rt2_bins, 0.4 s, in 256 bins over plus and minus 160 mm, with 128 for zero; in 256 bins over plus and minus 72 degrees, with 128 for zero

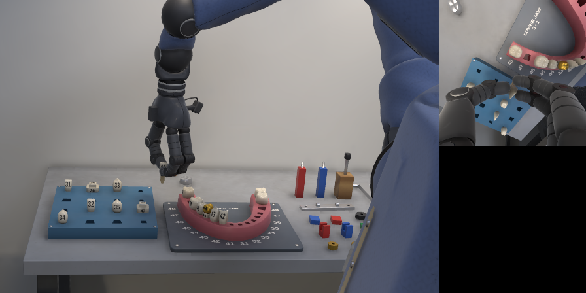R 615 -560 910, 2 -1 -100, -80 60 -2, 5, tips 0 -16 159, 15 9 159, -15 15 160. Base. Camera 94 777 1420, 27 -92 -30, -95 -31 7

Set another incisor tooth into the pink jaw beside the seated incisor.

0 43 152 127 128 128 121 255 128 128 128 128 128 128 128 128 128 128 128 128
